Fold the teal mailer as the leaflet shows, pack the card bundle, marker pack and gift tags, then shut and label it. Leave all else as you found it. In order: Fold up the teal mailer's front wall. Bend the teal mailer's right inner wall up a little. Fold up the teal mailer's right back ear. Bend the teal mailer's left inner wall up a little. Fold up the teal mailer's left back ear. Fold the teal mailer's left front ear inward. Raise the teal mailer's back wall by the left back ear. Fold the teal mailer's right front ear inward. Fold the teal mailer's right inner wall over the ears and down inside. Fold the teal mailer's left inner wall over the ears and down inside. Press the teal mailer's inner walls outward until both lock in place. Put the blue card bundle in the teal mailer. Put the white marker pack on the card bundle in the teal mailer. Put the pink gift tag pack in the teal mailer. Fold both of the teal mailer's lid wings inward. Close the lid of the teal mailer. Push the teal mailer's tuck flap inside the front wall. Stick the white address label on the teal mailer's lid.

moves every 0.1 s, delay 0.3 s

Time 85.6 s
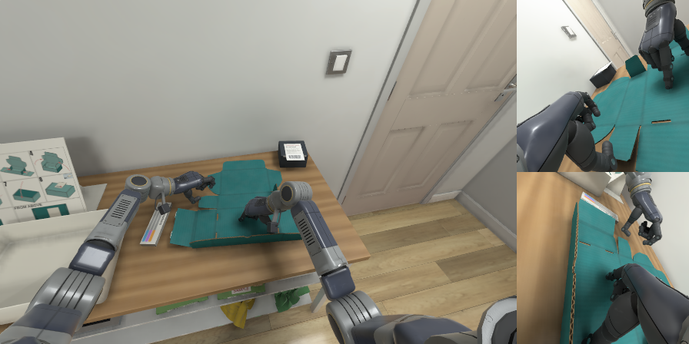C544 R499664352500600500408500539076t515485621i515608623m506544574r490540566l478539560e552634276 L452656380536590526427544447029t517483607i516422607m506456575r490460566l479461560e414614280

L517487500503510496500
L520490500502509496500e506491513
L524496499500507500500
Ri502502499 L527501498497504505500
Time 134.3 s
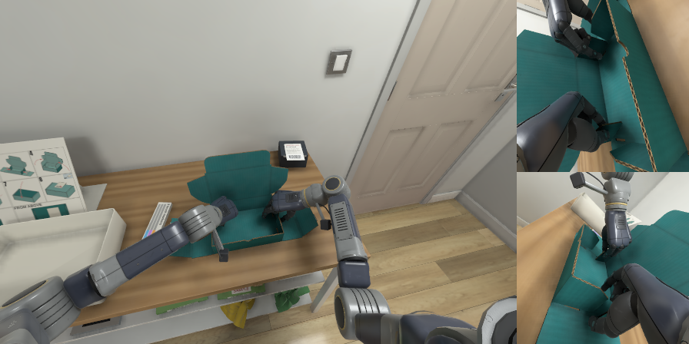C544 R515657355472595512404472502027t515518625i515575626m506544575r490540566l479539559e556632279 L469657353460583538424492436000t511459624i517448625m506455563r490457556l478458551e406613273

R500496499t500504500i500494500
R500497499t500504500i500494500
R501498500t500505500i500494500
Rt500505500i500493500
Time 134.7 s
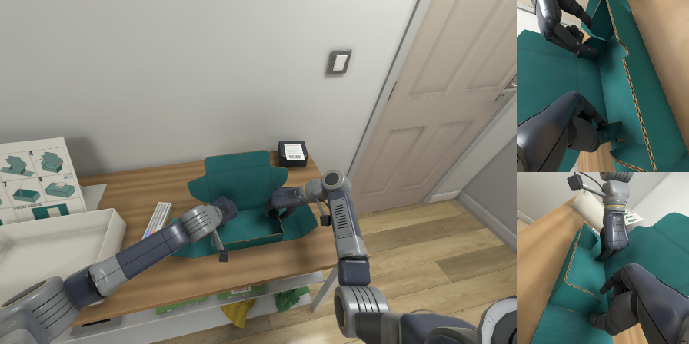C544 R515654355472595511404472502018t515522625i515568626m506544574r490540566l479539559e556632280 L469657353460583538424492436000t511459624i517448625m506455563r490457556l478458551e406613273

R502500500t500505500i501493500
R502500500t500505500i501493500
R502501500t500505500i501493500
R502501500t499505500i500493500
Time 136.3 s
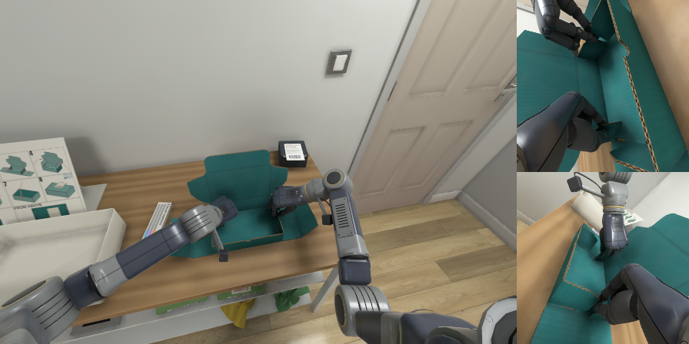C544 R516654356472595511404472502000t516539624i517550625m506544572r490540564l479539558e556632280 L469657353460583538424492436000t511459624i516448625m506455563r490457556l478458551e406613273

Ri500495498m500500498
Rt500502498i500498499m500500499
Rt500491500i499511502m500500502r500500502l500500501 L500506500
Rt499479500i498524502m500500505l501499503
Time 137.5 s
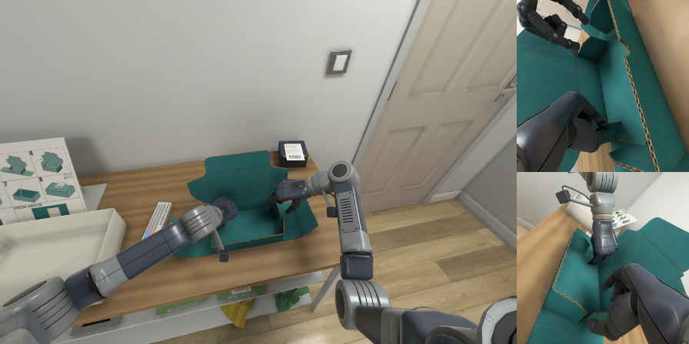C544 R520644356471595508405470510035t515511624i515578625m506544574r490541565l479539560e557630283 L469657353460583538424493436000t511459624i516448625m506455563r490457556l478458551e406613273

R524501502489513503500
R525501502489514503500
R525501502489513503500
R524501502489513504500
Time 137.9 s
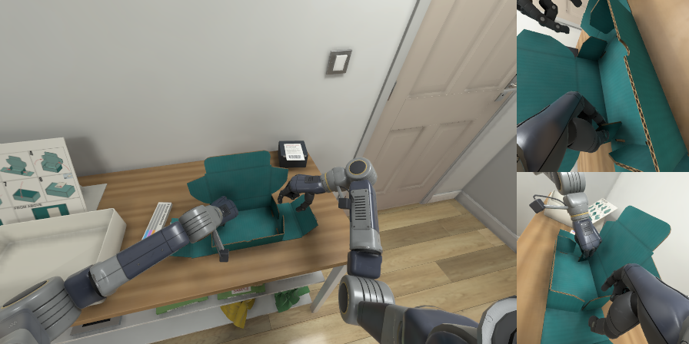C544 R530642357467594497411470534031t515515624i515578625m506544574r490540566l479539560e559630284 L469657353460583538424492435000t511459624i516448625m506455563r490457556l478458551e406613273

R524501502488513503500
R524502502488513503500
R524503502489513503500
R523506501489513503500
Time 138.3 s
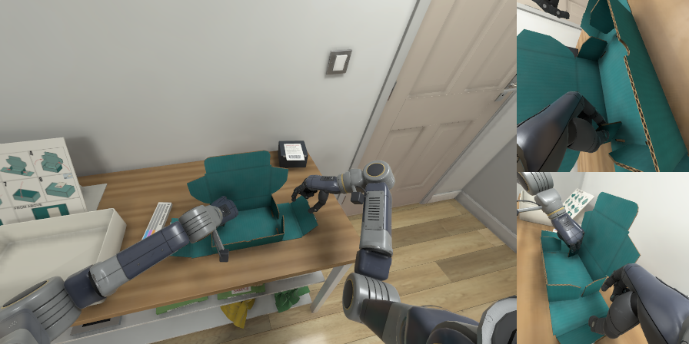C544 R542642358459590487423474559031t515515624i515578625m506544574r490540566l479539560e562629284 L469657353460583538424492435000t511459624i516448625m506455563r490457556l478458551e406613273

R522510500489513503500
R518515499489513503500
R513519498489514503500
R508522496489513503500
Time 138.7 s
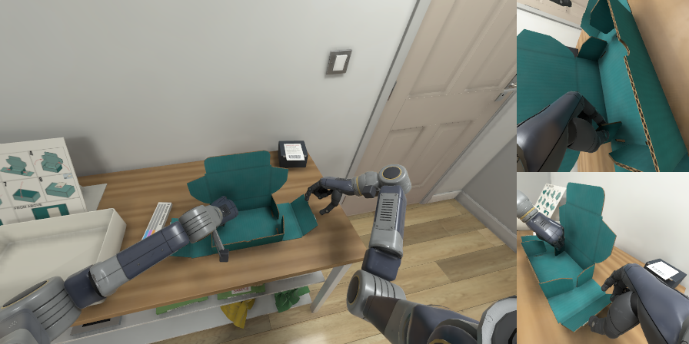C544 R551644358453586481436482575031t515515624i515578625m506544574r490540566l479539560e564629284 L469657353460583538424492435000t511459624i516448625m506455563r490457556l478458551e406613273

R504523496489513503500
R496526496490512502500
R485530495493508501500
R481524495496504501500
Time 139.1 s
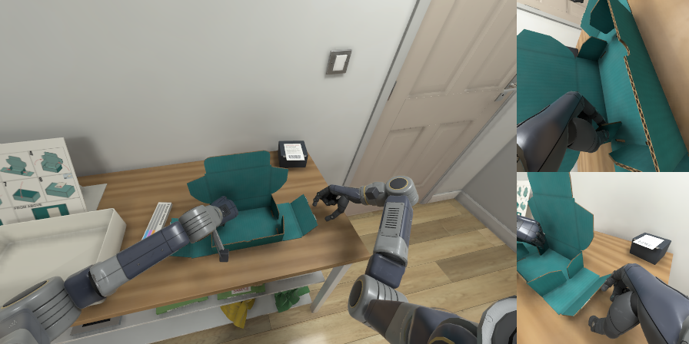C544 R556654357443579477457495590031t515515624i515578625m506544574r490540566l479539560e563631280 L469657353460583538424492435000t511459624i516448625m506455563r490457556l478458551e406613273

R484512496498502500500
R487502497
R488500498499500500500
R487500498
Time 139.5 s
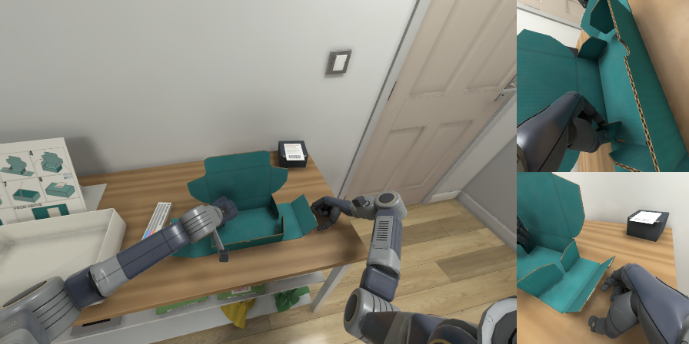C544 R550664355440576476464501593031t515515624i515578625m506544574r490540566l479539560e560634275 L469657353460583538424492435000t511459624i516448625m506455563r490457556l478458551e406613273

R487500497
R491500497
R495500499
R498499499504500500500
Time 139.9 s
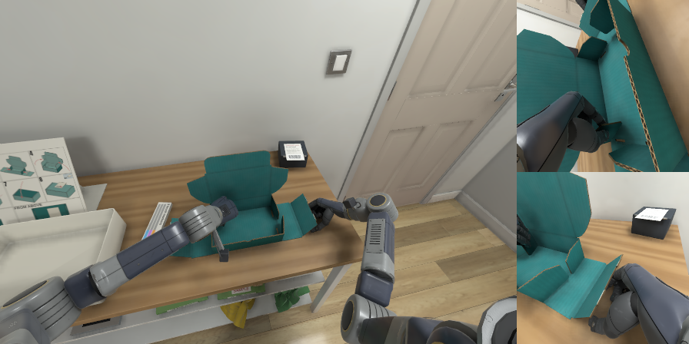C544 R544664354440576475464502593031t515515624i515578625m506544574r490540566l479539560e558635273 L469657353460583538424492435000t511459624i516448625m506455563r490457556l478458551e406613273

R499497498511500501500
R498495497516501501500
R498494497518501501500
R497494497518502501500
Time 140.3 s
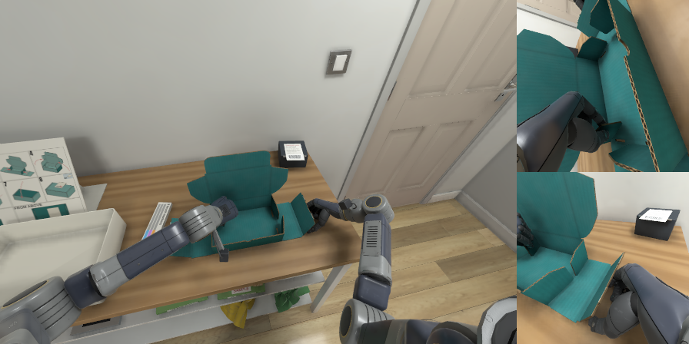C544 R543664354440577479465498594031t515515624i515578625m506544574r490540566l479539560e557636269 L469657353460583538424492435000t511459624i516448625m506455563r490457556l478458551e406613273

R494493496517504499500
R492491496517505498500
R492491496517506498500
R493493497512505499500i501502500
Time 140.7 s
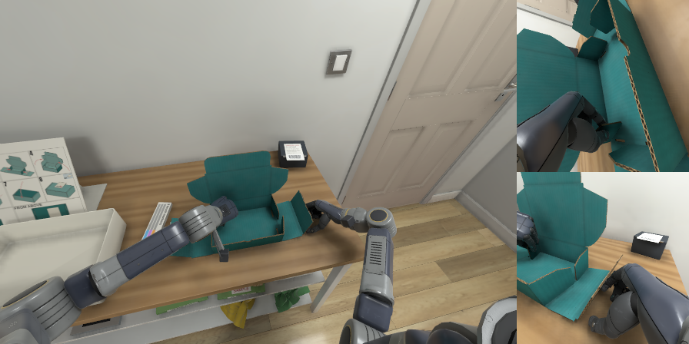C544 R542661354439579502468473591031t515515624i515578625m506544574r490540566l479539560e554638258 L469657353460583538424492435000t511459624i516448625m506455563r490457556l478458551e406613273

R496496499506502499500i501502501
hold
hold
Ri501503500
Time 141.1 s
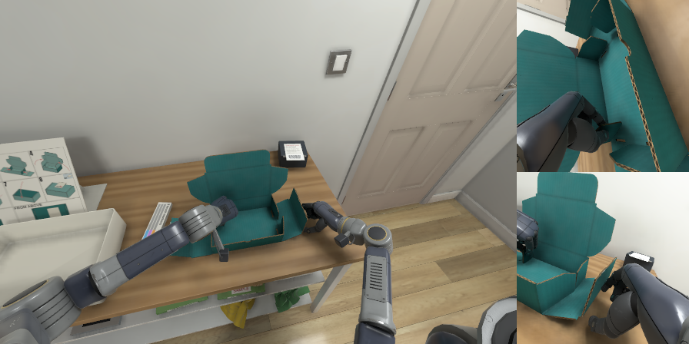C543 R539658353442578523473455585031t515515624i515577625m506544574r490540566l479539560e552639249 L469657354460583538424493435000t511459623i516448625m506455563r490457556l478458551e406613274

L499506499
R497500498499503501500
R494499497498510502500i500503500 L499505500
R492497496499513502500i500503500 L499505500498501501500
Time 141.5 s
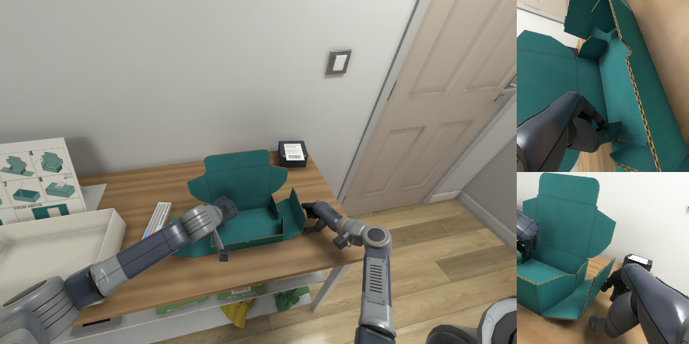C544 R539658353442578524473455585031t515515624i515577626m506544574r490540566l479539560e552639249 L469657354460583538424493435000t511459623i516448625m506455563r490457556l478458551e406613274

R491495496500511500500 L499505500
R491494497503507496500 L499504501499501500500
R491493497507501491500
R490492498509497488500 L499505500
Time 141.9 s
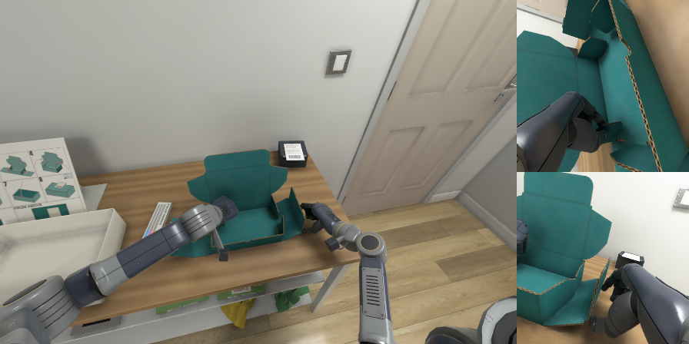C543 R536656352447578533489455588032t515515624i515579625m506544574r490540566l479539560e552639240 L469657354460583538424492436000t511459623i516448625m506455563r490457556l478458551e406612274

R490493498510496487500i501500500
R491494498511497488500
R491494498511497488500
R491494499512497489500i501499500
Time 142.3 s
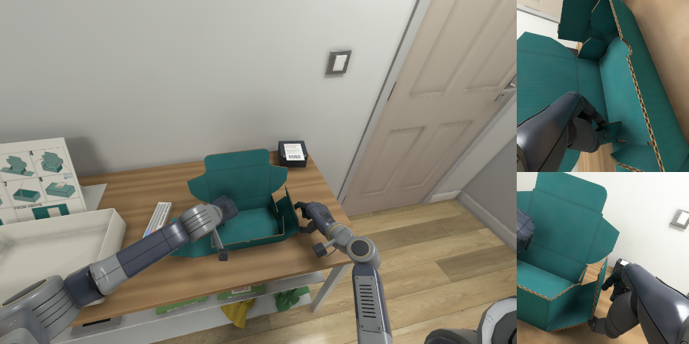C544 R533653352460580544478445581032t515515624i515580625m506544574r490540566l479539560e552638235 L469657354460583538423492436000t511459624i516448625m506455563r490457556l478458551e406612274

R492494499513498489500
R492495499509495491500i501499500
R492497500502489495500
R492498502498485497500i501499500
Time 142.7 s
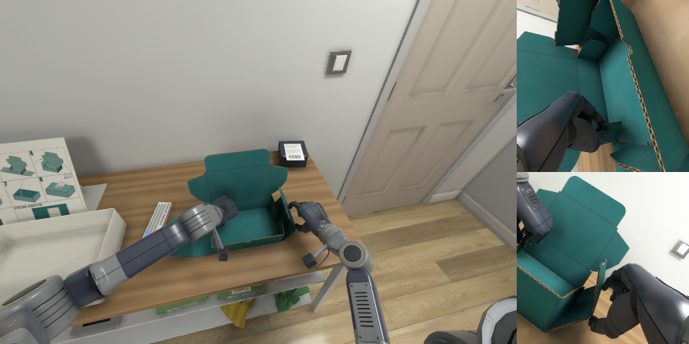C544 R531650352470578556467437570032t515515624i515579625m506544574r490540566l479539560e553637230 L469657354460583538423492436000t511459624i516448625m506455563r490457556l478458551e406612274

R492499502497484498500
R493499501496484498500i500499501
R493499501496483497500
R492499502497483497500
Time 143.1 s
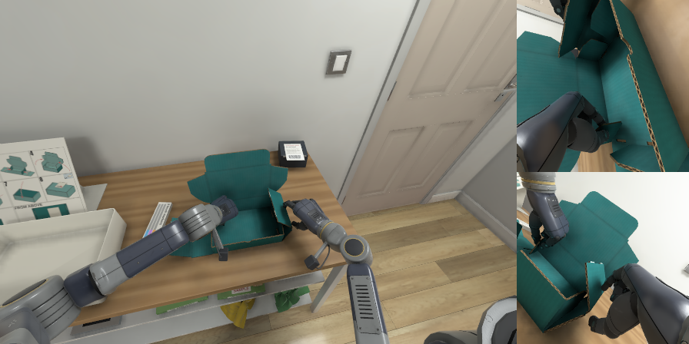C543 R527649352464579550450439561031t515515624i515579625m506544574r490540566l479539560e553639238 L469657354460583538423492436000t511459624i516448625m506455563r490457556l478458551e406612274

R492499502496484497500
R492499501496484497500i500498500
R492499501497484497500
R492498501497484497500i501497499
